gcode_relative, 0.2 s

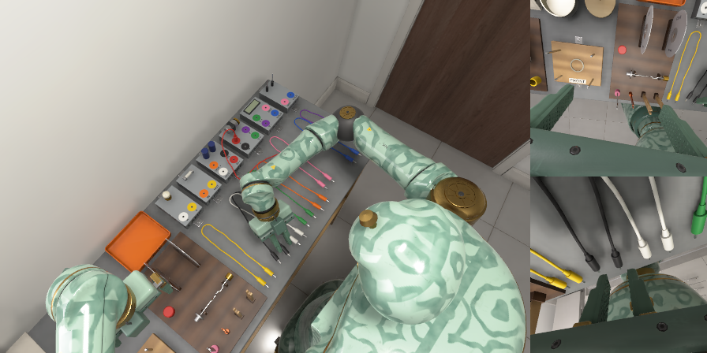R 346 -8 47, -56 10 -82, -18 -98 0, 24. L 416 329 314, 0 0 -100, 0 -100 0, 110. Base. Camera 215 219 974, 30 -34 -89, -74 -67 0

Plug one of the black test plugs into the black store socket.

T1 G91 G1 X-3.4 Y-1.2 Z-17.8 A1.3 B6.9 C-0.7 S24.0
